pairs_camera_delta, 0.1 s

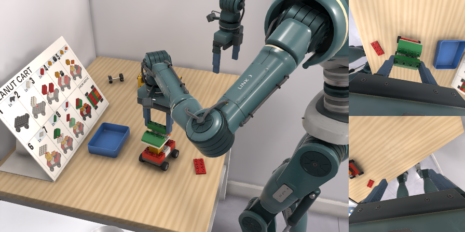R 173 -180 1307, -1 81 59, 61 -46 64, 110. L -47 28 1152, -1 81 58, -87 -29 39, 63. Base. Camera 840, 1 -81 -59

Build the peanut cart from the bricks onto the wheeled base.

R: position x=+0 y=+0 z=+0 | L: position x=-1 y=+12 z=+8 rotation rx=+0.1 ry=+0.0 rz=+0.0 grip=-12
